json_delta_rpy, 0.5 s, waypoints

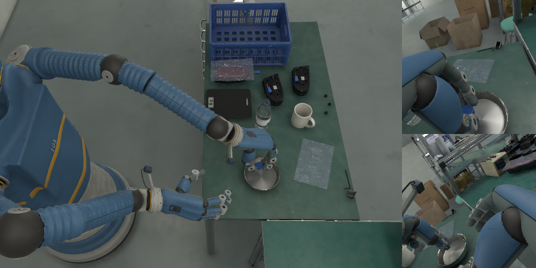R 787 -164 917, 57 68 -46, 77 -64 1, 101, tips 26 11 198, 37 138 199, 7 138 199, -22 138 194. L 976 -53 843, 12 -17 -98, -93 -36 -5, 20, tips 26 -50 197, 42 -93 199, 12 -99 200, -19 -69 90. Camera 796 -665 2124, -4 51 -86, 100 2 -4

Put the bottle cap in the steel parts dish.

{"right": {"position": {"x": -3.8, "y": -7.3, "z": 1.4}, "rotation": {"roll": -0.4, "pitch": 0.4, "yaw": -0.1}, "thumb": {"thumb_x": 0.1, "thumb_y": 0.1, "thumb_z": 0.0}, "middle": {"middle_x": 0.1, "middle_y": 0.1, "middle_z": -0.1}, "ring": {"ring_x": 0.0, "ring_y": 0.2, "ring_z": 0.0}}, "left": {"position": {"x": -0.1, "y": -3.0, "z": -7.2}, "rotation": {"roll": -0.4, "pitch": 0.2, "yaw": -0.9}, "grip": 0.04, "thumb": {"thumb_x": 0.1, "thumb_y": -10.9, "thumb_z": -2.9}, "index": {"index_x": -0.5, "index_y": 2.2, "index_z": -0.7}, "middle": {"middle_x": -0.6, "middle_y": 9.9, "middle_z": -3.9}, "ring": {"ring_x": 0.0, "ring_y": -0.1, "ring_z": 0.0}}}
